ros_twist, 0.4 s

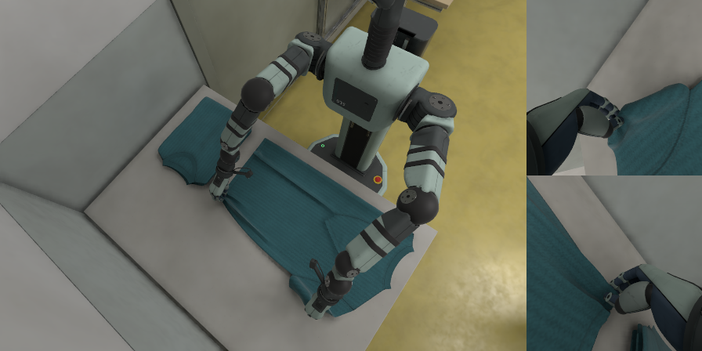R 583 -240 30, 9 1 -100, 100 0 9, 0, tips 14 37 102, 18 51 105, 4 50 105, -11 45 102. L 681 253 71, -8 1 -100, -100 1 8, 0, tips 13 -39 102, 16 -50 105, 4 -48 104, -10 -45 102. Base. Camera 691 206 1154, -22 -31 -93, -62 78 -11

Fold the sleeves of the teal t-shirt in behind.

right_twist: {linear: {x: -0.021, y: 0.000, z: 0.030}, angular: {x: 0.00, y: -0.15, z: 0.00}}
right_gripper: {position: 0.000}
right_thumb: {thumb_x: 0.000, thumb_y: 0.000, thumb_z: 0.000}
right_index: {index_x: 0.000, index_y: 0.000, index_z: 0.000}
right_middle: {middle_x: 0.000, middle_y: 0.000, middle_z: 0.000}
right_ring: {ring_x: 0.000, ring_y: 0.000, ring_z: 0.000}
left_twist: {linear: {x: -0.083, y: 0.000, z: 0.088}, angular: {x: 0.00, y: 0.12, z: 0.00}}
left_gripper: {position: 0.000}
left_thumb: {thumb_x: 0.000, thumb_y: 0.000, thumb_z: 0.000}
left_index: {index_x: 0.000, index_y: 0.000, index_z: 0.000}
left_middle: {middle_x: 0.000, middle_y: 0.000, middle_z: 0.000}
left_ring: {ring_x: 0.000, ring_y: 0.000, ring_z: 0.000}
cmd_vel: {linear: {x: 0.000, y: 0.000}, angular: {z: 0.000}}
